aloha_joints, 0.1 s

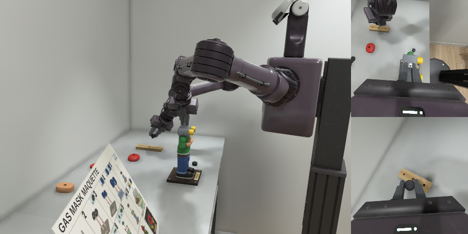R joints 83 12 -100 60 -58 -38 -1, 714 -101 97, 62 -21 -75, -62 -73 -30, 25. L joints 127 64 -123 126 -46 20 -96, 436 116 247, 15 -55 -82, -97 -26 0, 9. Torso joints 712. Base. Camera -50 1183 536, 43 -87 -22, -89 -45 3
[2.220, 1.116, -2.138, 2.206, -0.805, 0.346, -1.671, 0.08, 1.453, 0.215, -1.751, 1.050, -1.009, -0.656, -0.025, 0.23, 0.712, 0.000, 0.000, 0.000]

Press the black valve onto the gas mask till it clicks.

[2.220, 1.116, -2.138, 2.206, -0.806, 0.347, -1.670, 0.00, 1.422, 0.358, -1.657, 1.301, -0.988, -0.748, 0.239, 0.00, 0.712, 0.000, 0.000, 0.000]
